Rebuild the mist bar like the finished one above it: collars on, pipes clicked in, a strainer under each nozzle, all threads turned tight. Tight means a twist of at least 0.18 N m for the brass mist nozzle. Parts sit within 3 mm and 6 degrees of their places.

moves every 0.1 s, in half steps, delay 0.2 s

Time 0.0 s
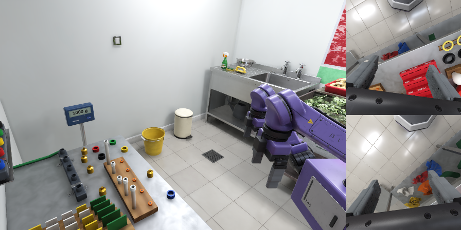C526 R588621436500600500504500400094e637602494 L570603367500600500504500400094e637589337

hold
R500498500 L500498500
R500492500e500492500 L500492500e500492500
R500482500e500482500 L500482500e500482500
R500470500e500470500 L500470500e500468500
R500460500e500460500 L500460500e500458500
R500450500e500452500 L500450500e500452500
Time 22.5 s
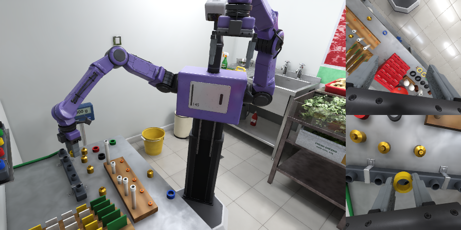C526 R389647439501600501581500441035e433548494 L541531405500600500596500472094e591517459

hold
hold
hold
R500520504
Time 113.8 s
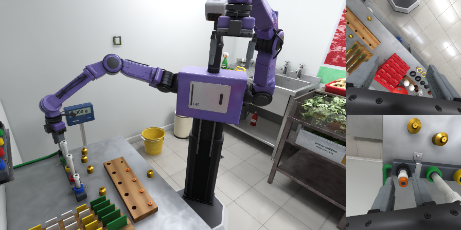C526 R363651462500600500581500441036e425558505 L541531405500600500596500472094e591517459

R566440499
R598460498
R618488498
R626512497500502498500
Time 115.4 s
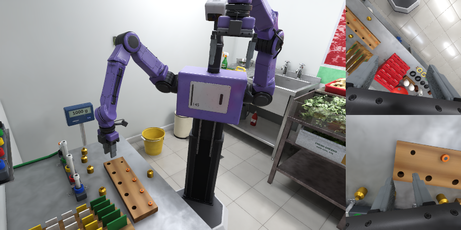C526 R431654447500600500580500441036e448530494 L541531405500600500596500472094e591517459

R587524450
R563516463
R536508477
hold
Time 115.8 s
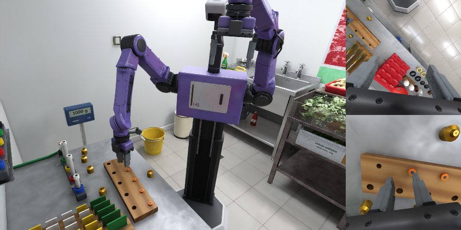C526 R449658438500600500580500441036e456531482 L542531404500600500596500472094e591517459

hold
hold
hold
R500516500
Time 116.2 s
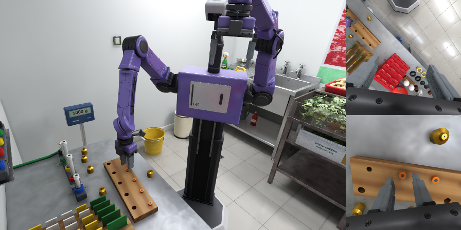C526 R451659436500600500580500441036e459532479 L541531405500600500596500472094e591517459

R500532502
R500542502
R500538502
R500526500
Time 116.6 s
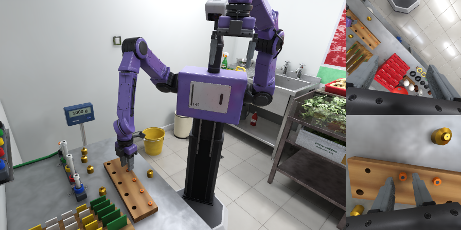C526 R452662436500600500580500441036e458533477 L542531405500600500596500472094e591517459

hold
hold
hold
hold
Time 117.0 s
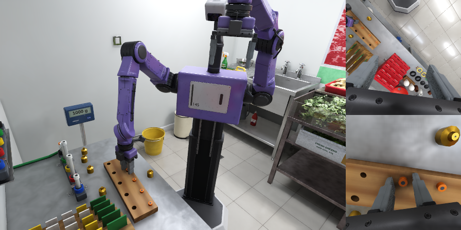C526 R451667436500600500580500441036e458537474 L541531405500600500596500472094e591517459

R500500502500500500478
hold
hold
hold
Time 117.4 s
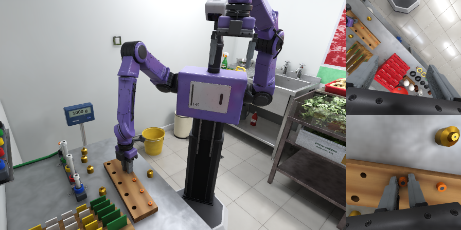C526 R451667436500600500580500441016e458537474 L542531405500600500596500472094e591517459

R500494500
R500470500500500500497
R494440500
R474416503
R448406507
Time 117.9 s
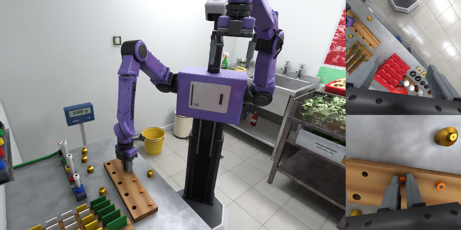C526 R451664436500600500580500441016e458536475 L541531404500600500596500472094e591517459

R418420514e464474577
R394438516e451492569
R380456518e447506559
R376462516e451512551
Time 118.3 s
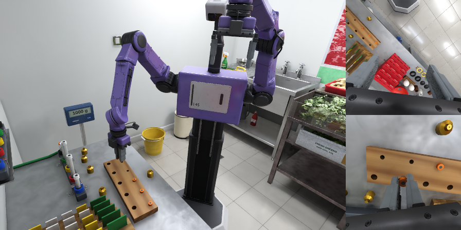C526 R442649438500600499580499441016e456528486 L542531405500600500596500472094e591517459

R376462516e453518545
R378462518e457520539
R378460518e459524533
R378462518e463526527
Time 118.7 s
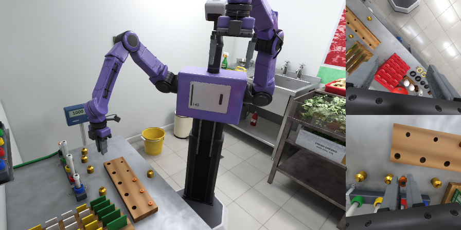C526 R421642441501600500581499441016e447530496 L541531405500600500596500472094e591517459

R376464518e462532521
R376464516e464536515
R376464516e464540509
R380462516e466544503
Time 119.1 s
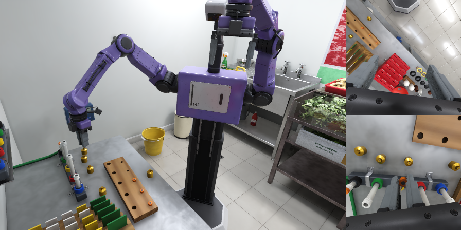C526 R399635444501600500581499441016e440534502 L542531405500600500596500472094e591517459

R394466516
R412472514
R444482507
R474492503
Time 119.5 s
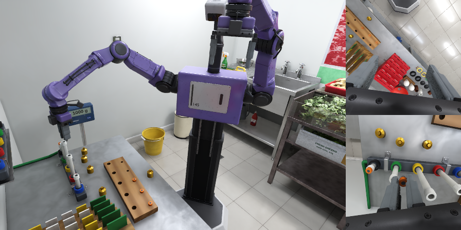C526 R379629447501600500580499441016e434542503 L541531405500600500596500472094e591517459

hold
hold
hold
hold
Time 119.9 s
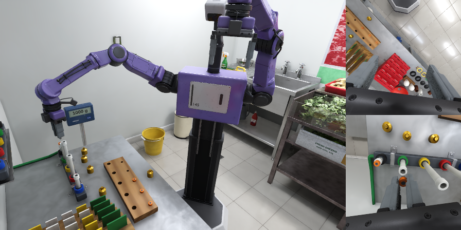C526 R374628447501600500580499441016e432545502 L541531405500600500596500472094e591517459

hold
R500516502
R500530502
R500538502
R500532502
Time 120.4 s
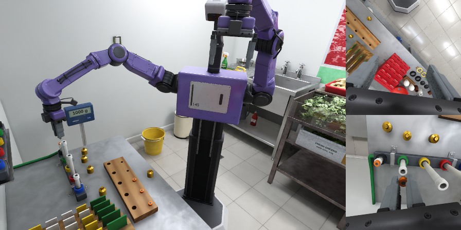C526 R374628447500600500580500441016e432545502 L541531405500600500596500472094e591517459

R500526500
R502524500
R502524500
R502522500
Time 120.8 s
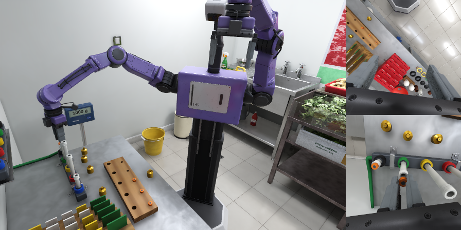C526 R374634448500600500580500441016e431547501 L541531405500600500596500472094e591517459

R500514500
hold
hold
hold
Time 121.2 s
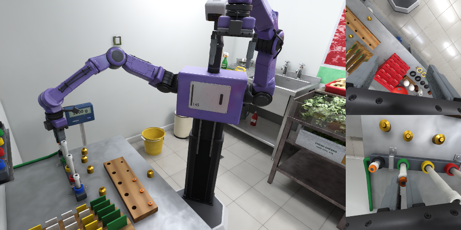C526 R374638448500600500580500441016e430549500 L542531405500600500596500472094e591517459

hold
R500502500500498500520
hold
hold
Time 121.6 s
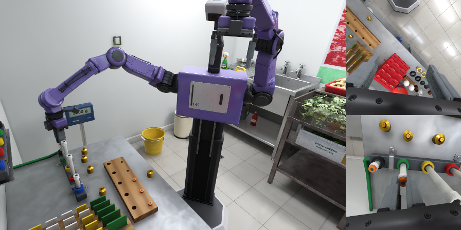C526 R374638448500600500580500441017e430549500 L542531405500600500596500472094e591517459

hold
R504484500
R512456500
R536442499
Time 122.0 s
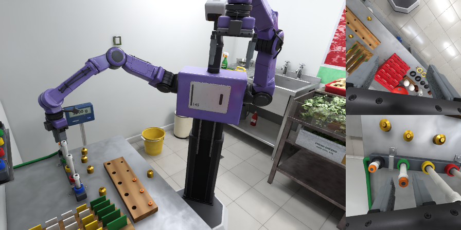C526 R374638448500600500581500441036e430549500 L541531405500600500596500472094e591517459

R572448499
R604478498e539434527
R620508498e538442519
R624530496e536454507
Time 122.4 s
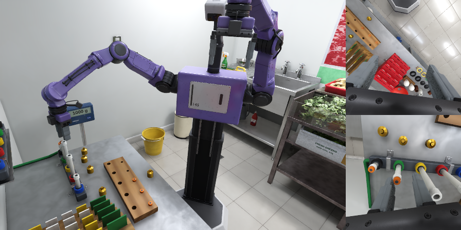C526 R382630447500600499581500441036e433542503 L541531405500600500596500472094e591517459

R622542492e536462493
R620546486e534470479
R620546478e533478467
R619546470e533484457
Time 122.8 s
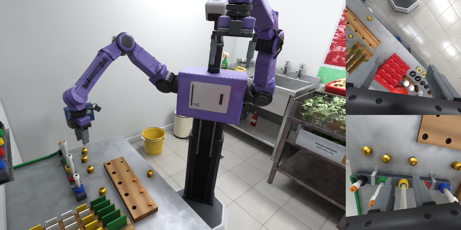C526 R403635446500600500581500441036e440533505 L542531405500600500596500472094e591517459

R619546464500500500500e535490447
R617546458
R613546452
R611546448
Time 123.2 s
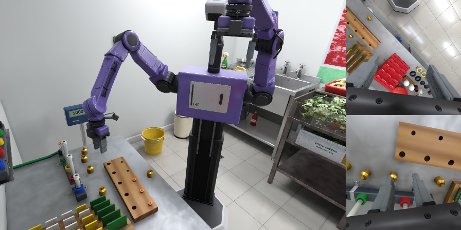C526 R423643441499600500581501441036e446530498 L542531405500600500596500472094e591517459

R609546446
R609544444
R607544442
R601540442
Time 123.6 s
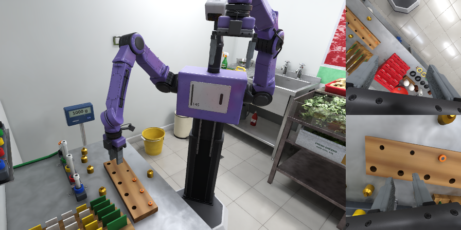C526 R442651432499600500581501441036e454530485 L541531405500600500596500472094e591517459

R587536448
R563526461
R534514479
R512504492
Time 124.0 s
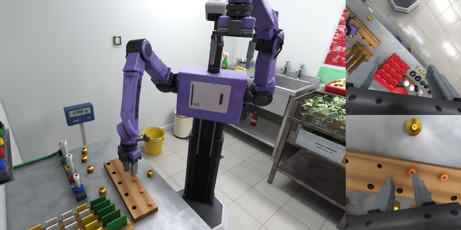C526 R459658423499600500581501441036e464534473 L542531404500600500596500472094e591517459

hold
hold
hold
R500516500
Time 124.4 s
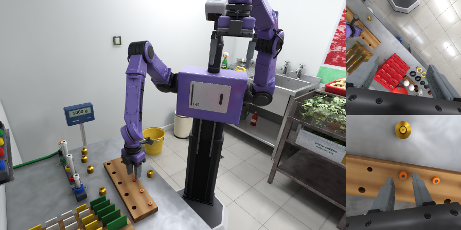C526 R462659421500600500581500441036e466536470 L541531405500600500596500472094e591517459

R500532500
R500542500
R498538498e492528482
R500524498
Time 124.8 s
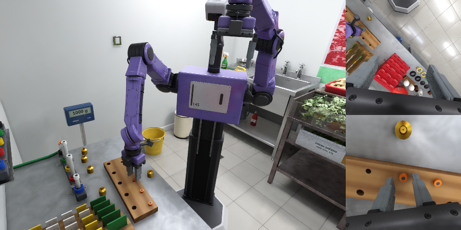C526 R462662421500600500581500441036e466537469 L542531405500600500596500472094e591517459

R500512500
hold
hold
R500500500500500500478
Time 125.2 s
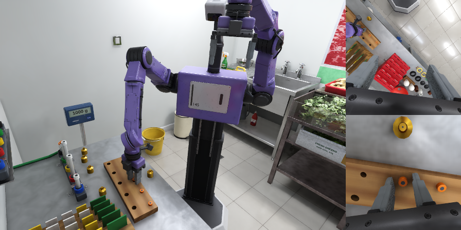C526 R462667421500600500581500441036e465541466 L541531405500600500596500472094e591517459

R500500500
hold
hold
R500494500500500500497
R498468500
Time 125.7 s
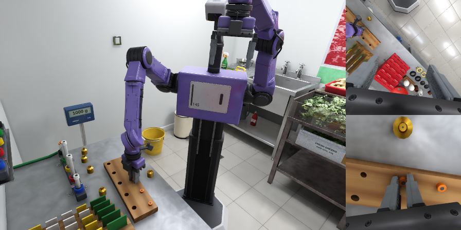C526 R462666421500600500581500441016e465541466 L542531405500600500596500472094e591517459

R494438500
R474410505
R450398509
R418406514
